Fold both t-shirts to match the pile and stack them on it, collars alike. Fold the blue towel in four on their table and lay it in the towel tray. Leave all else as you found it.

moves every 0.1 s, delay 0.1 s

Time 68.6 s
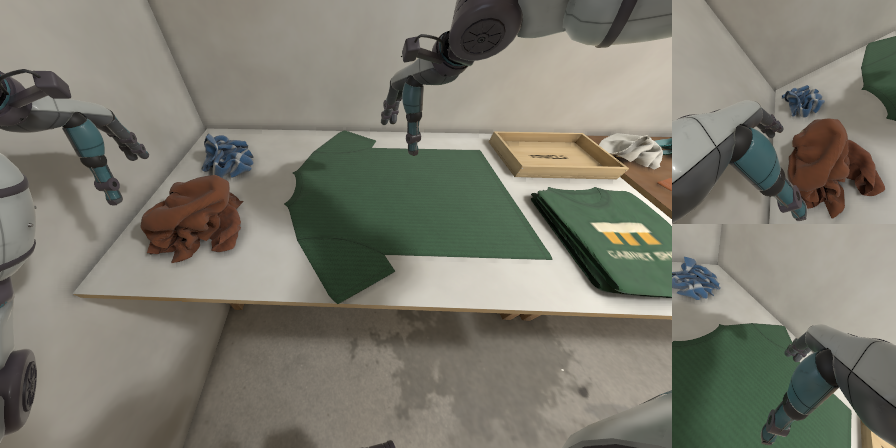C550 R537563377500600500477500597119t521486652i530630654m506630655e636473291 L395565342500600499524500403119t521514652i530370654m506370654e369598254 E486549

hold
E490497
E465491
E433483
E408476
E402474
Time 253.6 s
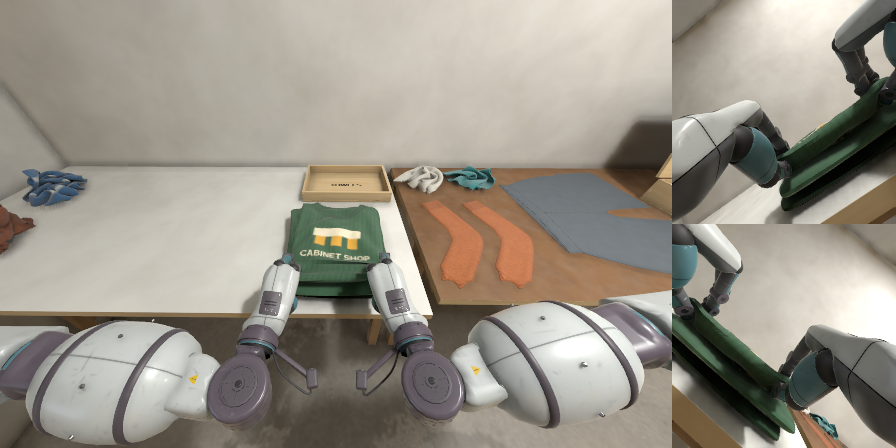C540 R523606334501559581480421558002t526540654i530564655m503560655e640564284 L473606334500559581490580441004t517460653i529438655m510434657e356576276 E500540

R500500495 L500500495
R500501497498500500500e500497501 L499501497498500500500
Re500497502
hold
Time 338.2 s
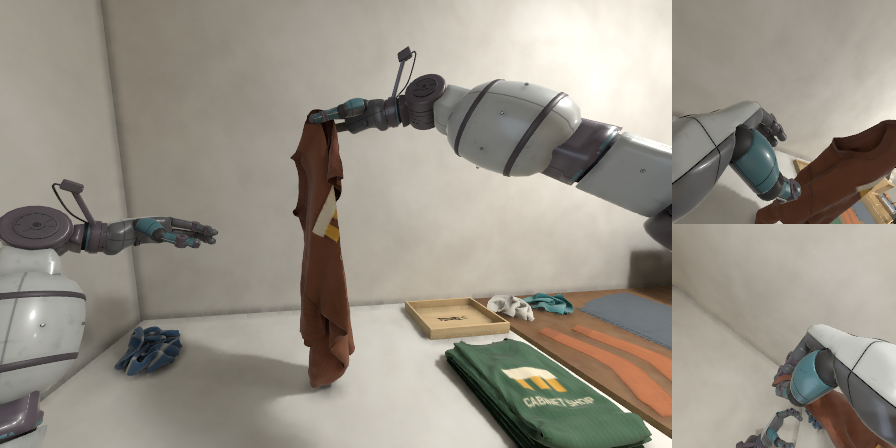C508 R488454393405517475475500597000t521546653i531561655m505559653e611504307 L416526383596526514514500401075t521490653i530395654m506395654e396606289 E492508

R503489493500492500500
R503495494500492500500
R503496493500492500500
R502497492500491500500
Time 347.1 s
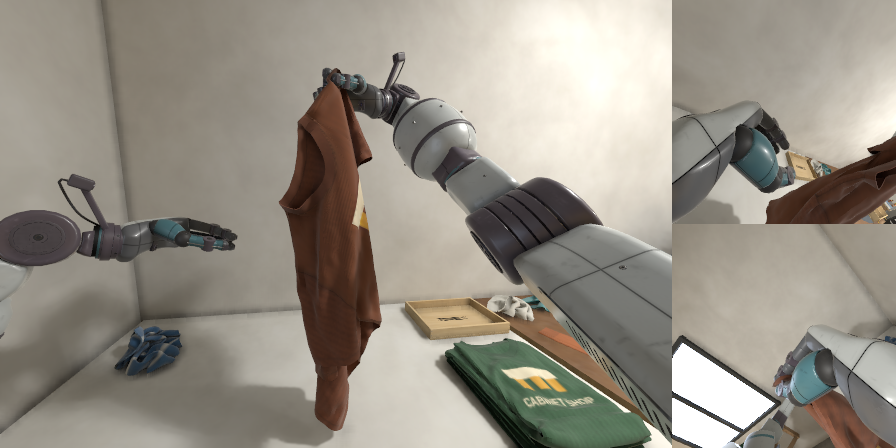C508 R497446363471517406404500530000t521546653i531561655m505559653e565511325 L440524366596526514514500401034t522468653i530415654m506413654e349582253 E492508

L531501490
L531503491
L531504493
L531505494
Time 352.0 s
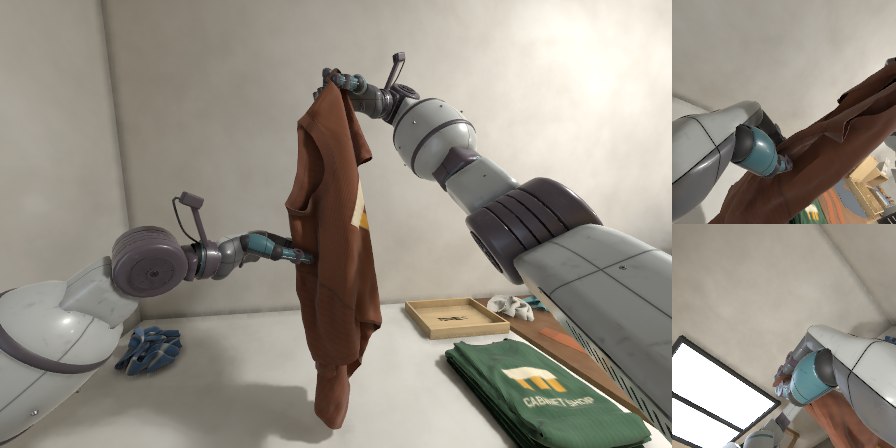C508 R497446363471517406404500530000t521546653i531561655m505559653e565511325 L482531363596526514514500401000t521451654i530431656m506433655e363588271 E492508

Lt500497499i500503499m500505500
Lm500506500
Lt501484495i499512496m500504498
Lt503471489i499521492m500507495
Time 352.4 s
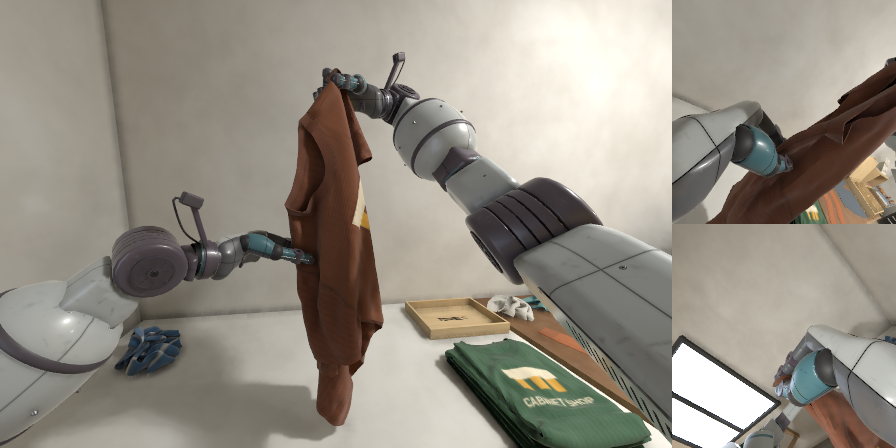C508 R497446363471517406404500530000t521546653i531561655m505559653e565511325 L482531363596526514514500401000t521452655i530432656m506436656e363588271 E492508

Lt505460482i499528488m501510493
hold
hold
hold
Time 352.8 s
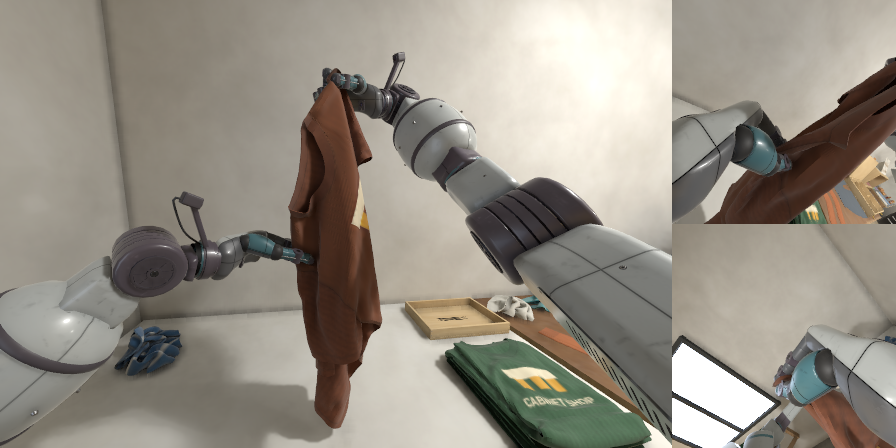C508 R497446363471517406404500530000t521546653i531561655m505559653e565511325 L482531363596526514514500401000t520450654i529433656m506437654e363588271 E492508

Li499528487
hold
Lt505461482
hold
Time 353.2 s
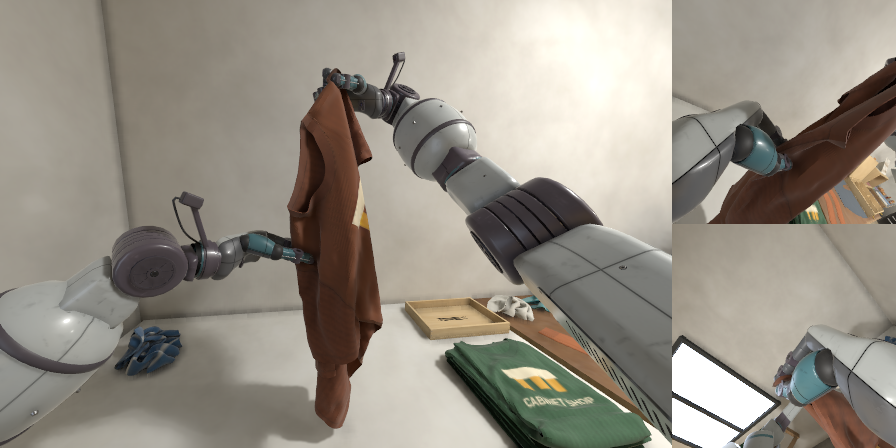C508 R497446363471517406404500530000t521546653i531561655m505559653e565511325 L482531363596526514514500401000t521450654i531434656m506436654e363588271 E492508

hold
hold
hold
hold
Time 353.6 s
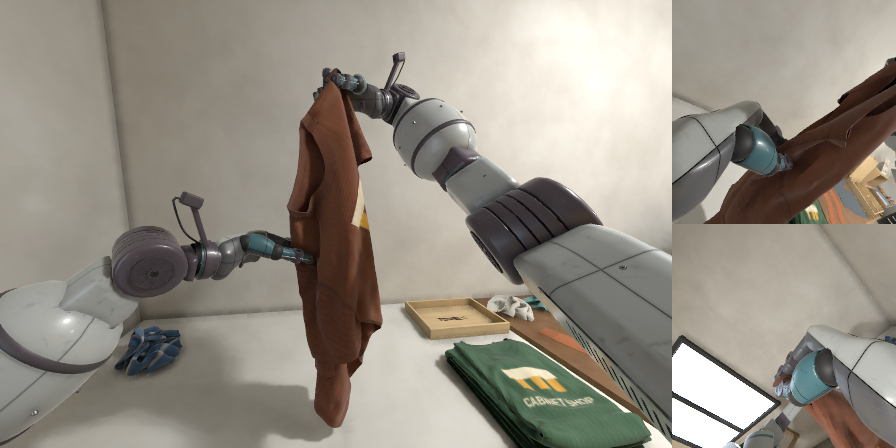C508 R497446363471517406404500530000t521546653i531561655m505559653e565511325 L482531363596526514514500401000t521450654i531434656m506436654e363588271 E492508

hold
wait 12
L499500500
L498499500
R501499501500501500500 L497498500500500501500
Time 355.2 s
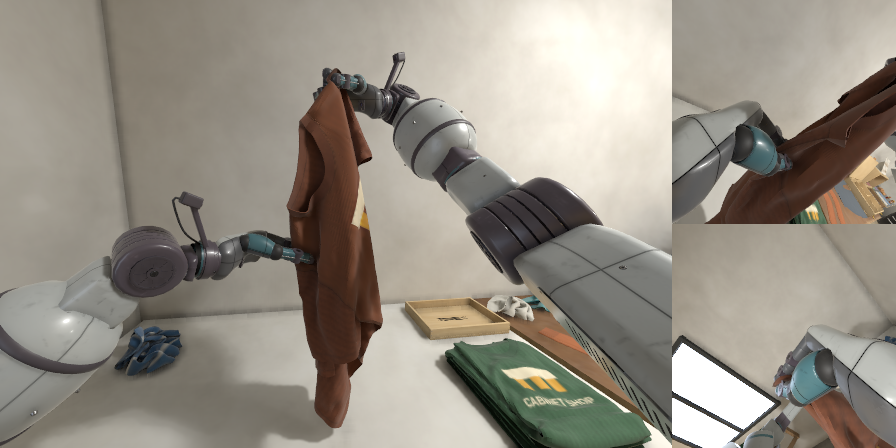C508 R497446363471517406404500530000t521546653i531561655m505559653e565511325 L481531363596526514514500401000t521450654i531434656m506436654e363588271 E492508

R502499502500502500500 L495497500
R503499502500503500500 L494496500500499502500
R503500502500504500500 L492495500500498502500
R504499502500504500500 L491494501500498503500
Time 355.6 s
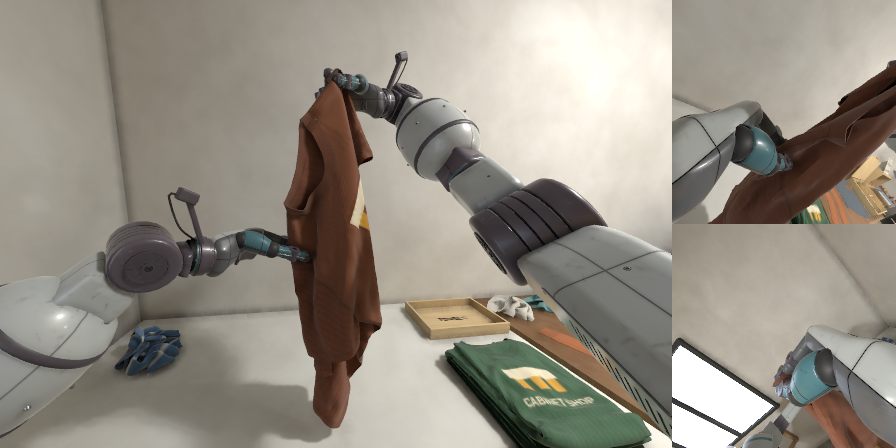C508 R497446364467517407406500533000t521546653i531561655m505559653e567512325 L479529363595528515516501401000t521450654i531434656m506436654e362586270 E492508

R505499503500505500500 L489493501500498503500e493487497
R506498504500506500500 L487491501500498504500
R506499505500507500500 L486490501500498505500
R507499505500507500500 L485489501501498505500
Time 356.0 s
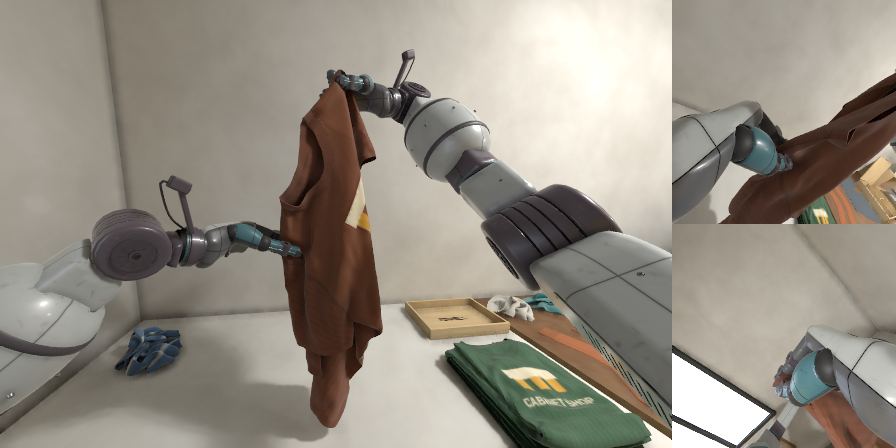C508 R499446366460517410409500541000t521546653i531561655m505559653e573514325 L474526364593533518518501402000t521450654i531434656m506436654e359581269 E492508

R508499506500508500500 L484487502501497505500
R507499506500508500500 L483487502500497505500
R508499506500508500500 L484485502500497506500
R508499506500508500500 L484486503501497506500
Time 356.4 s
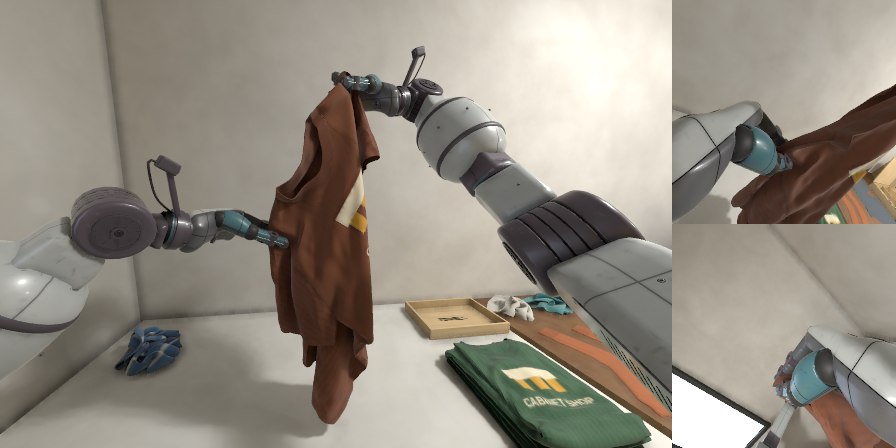C508 R502446369450517415414500550000t521546653i531561655m505559653e579516324 L467521365589540521522503402000t521450654i531434656m506436654e357575269 E492508

R508499506500509500500 L485485503501497506500
R508500507500509500500 L486485503501497505500
R508500507500508500500 L486484503501496506500
R508499507500508500500 L486484504501496507500
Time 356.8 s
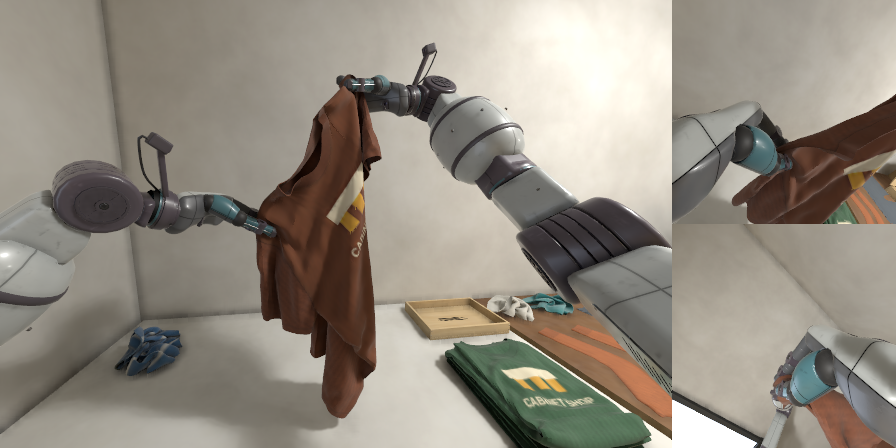C508 R505445372441517421420500560000t521546653i531561655m505559653e586518323 L460515366585546526526507404000t521450654i531434656m506436654e355568269 E492508

R508500508500508500500 L486482504501496507500
R509501508500508500500 L486481504502496507500
R508501508500508500500 L487481505502496507500
R508501508500509500500e518502495 L487481505502497506500
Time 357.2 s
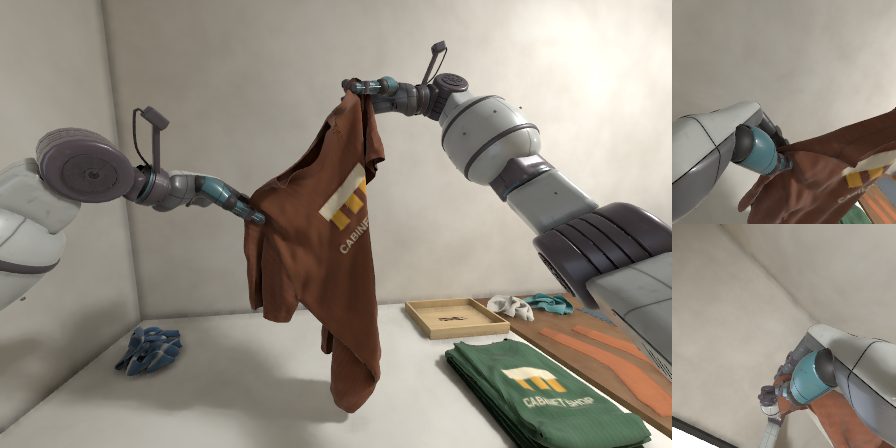C508 R508446376432517429428500569000t521546653i531561655m505559653e592519322 L454508368578554532530512405000t521450654i531434656m506436654e355561270 E492508

R508501508500508500500 L488480505502497506500
R509501509500508500500 L487480505502496507500e500478502
R508501509500508500500 L488480505502496507500
R508502509500508500500 L488479506502496507500
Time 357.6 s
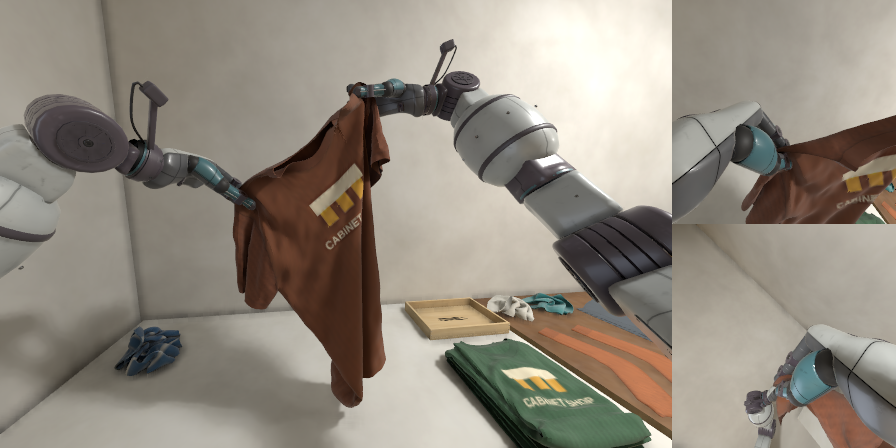C508 R511446380424517437436500577000t521546653i531561655m505559653e598520320 L449500371571560537533517407000t521450654i531434656m506436654e355553272 E492508

R507502508500508500500 L490479506502496507500
R507502509500508500500 L491479506502496507500
R508502509500508500500 L491479506502496507500
R507502508500509500500 L492479507502496507500
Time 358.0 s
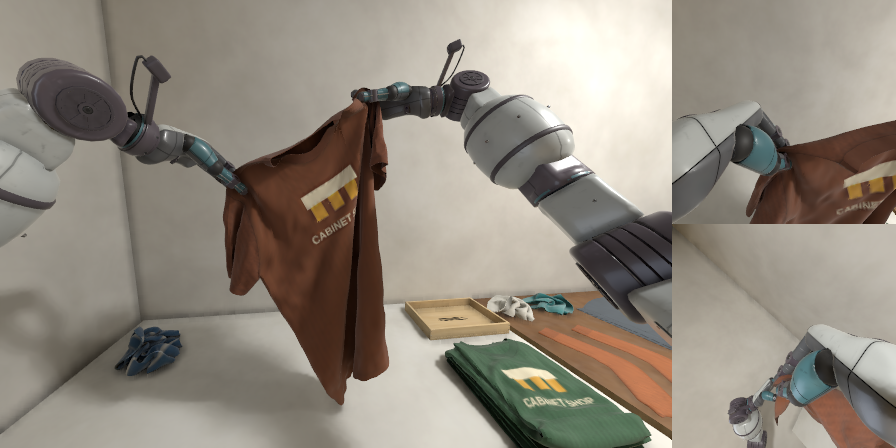C508 R513447383419517444444500583000t521546653i531561655m505559653e601522318 L445493373564565541536522409000t521450654i531434656m506436654e357547274 E492508

R506501508500509500500 L494478507502497506500
R507501508501508500500 L495480507502497506500
R506502507501508500500 L496481506503497506500
R505502507501509500500 L496482506503497506500
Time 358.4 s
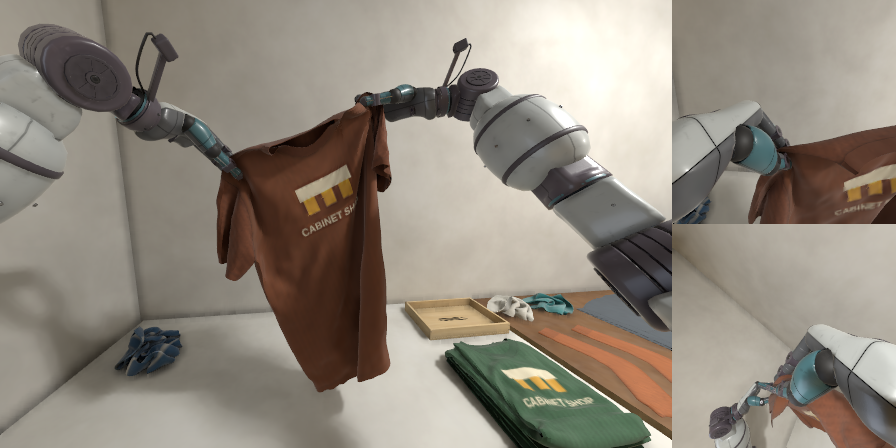C508 R516448388412518456455500589000t520546653i531561655m505559653e607524316 L441484376555569546537528412000t521449654i531434656m506436654e361538277 E492508

R505502507500509500500 L496481506503497505500e505483504
R505502507500508499500 L497480506503498505500e505483502
R505502506501508499500e513498492 L497482506503498505500
R504502506501508500500 L497483507502498505500
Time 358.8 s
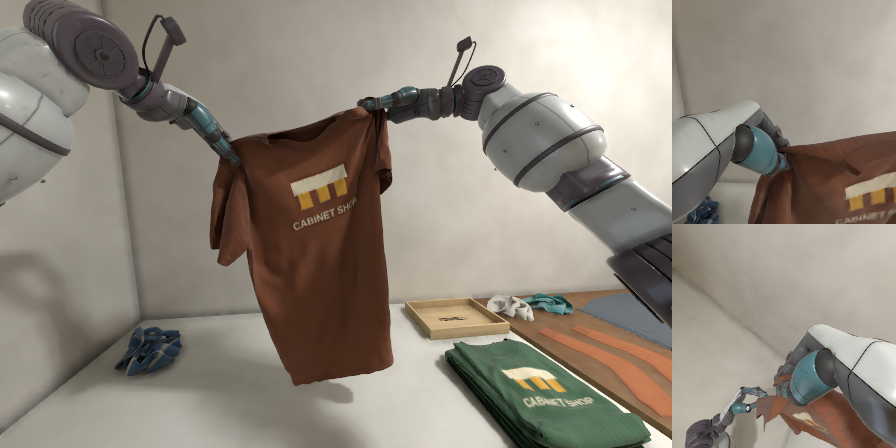C508 R517449391408519467466499594000t520546653i531561654m505559653e612524313 L440476379549572550538534414000t521449654i531434656m506436654e363532279 E492508

R504501506501509500500 L497481506503498505500
R505504507500509499500 L498482506503497505500
R504503507501508499500 L498482506503497505500
R504502506501508500500 L498482507502498505500
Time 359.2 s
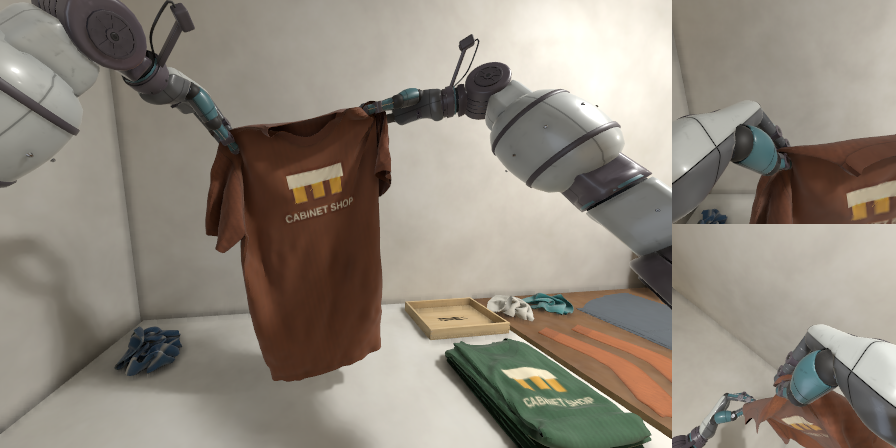C508 R519450394404520478477498597000t520546653i531561654m505559653e617524311 L438469382542573554538540417000t521449654i531434656m506436654e366526281 E492508

R504503506501508500500 L498482507502498505500
R503503506500509500500 L498482506503498505500
R503503506500508499500 L499482505503498505500
R503502505501508499500 L498484506503498504500
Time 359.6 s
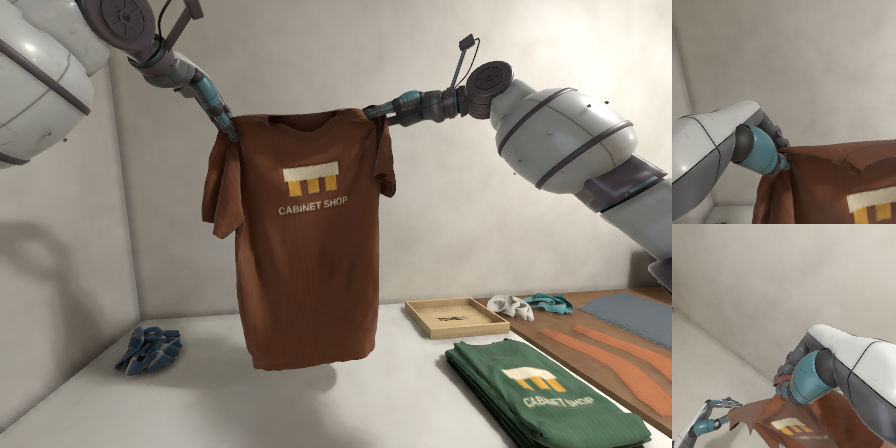C508 R520451397403520489489498599000t520546653i531561654m505559653e621524308 L437462385535574557537545419000t521449654i531434656m506436654e370520282 E492508

R502503505501507499500 L498485506502498504500
R502502505501506500500 L499487505502498504500
R502502504500505500500 L500488504502498503500
R502502503500505500500 L500490503502499503500
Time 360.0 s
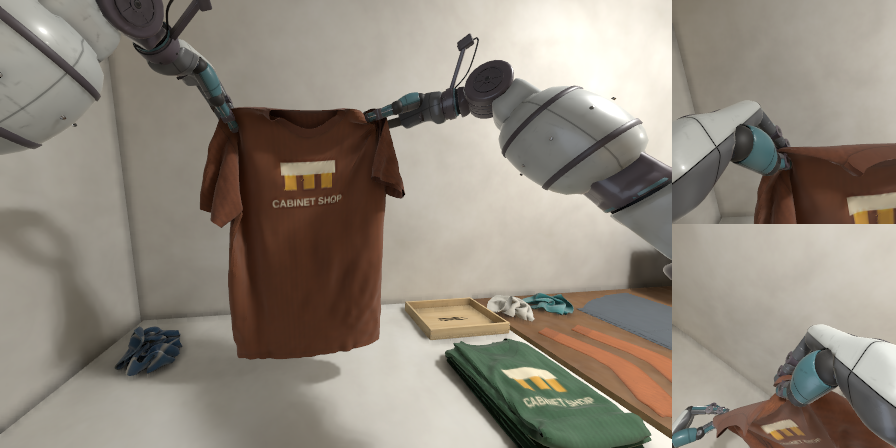C508 R521453400402520498497497600000t520546653i531561654m505559653e623524306 L437456387530574560536549421000t521449654i531434656m506436654e373516284 E492508

R501501502500504500500 L499491502502499502500
R501501502501503500500 L499493502501499502500e502494499
R500501502501503499500 L499495502e501494498
Re504496495 L500497502501500501500
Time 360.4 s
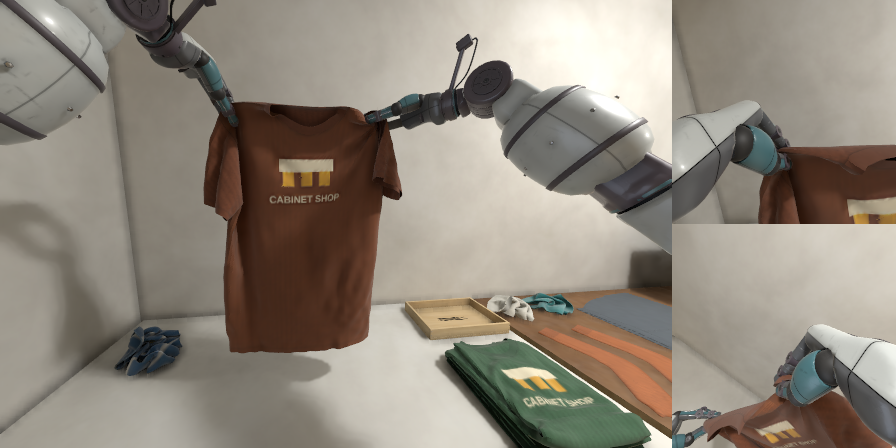C508 R521453401402521503502496600000t520546653i531561654m505559653e624523306 L436453388527575561536551422000t521449654i531434656m506436654e374513283 E492508

R500500500500501500500 L500497501
R501500500
hold
hold
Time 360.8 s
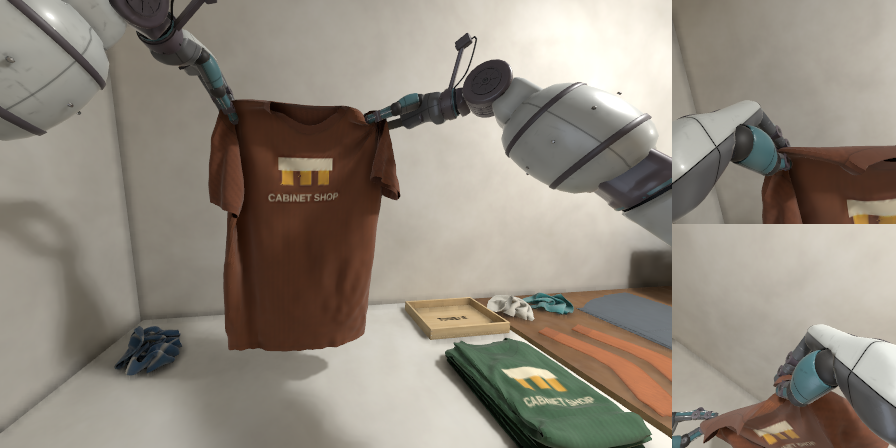C508 R521453401402520504503496600000t520546653i531561654m505559653e625522305 L436452389527574562535552422000t521449654i531434656m506436654e375512283 E492508

hold
hold
L500500499
hold
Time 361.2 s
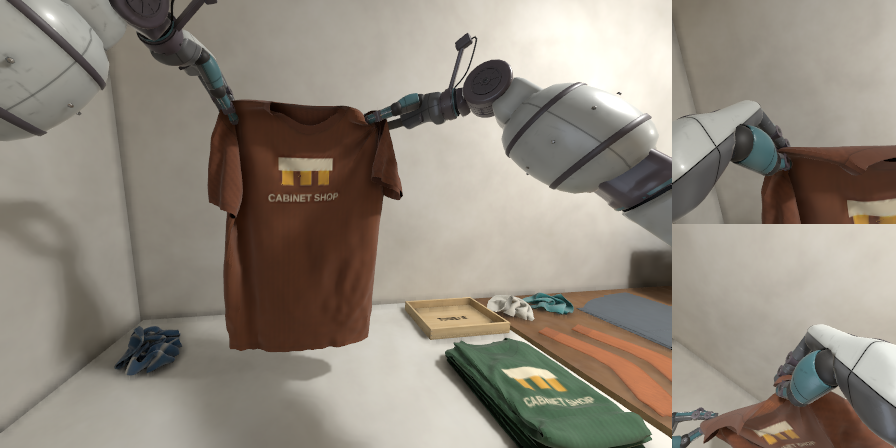C508 R521453401402520504503496600000t520546653i531561654m505559653e625522304 L436452389527574562535552422000t521449654i531434656m506436654e375513283 E492508

hold
hold
hold
hold
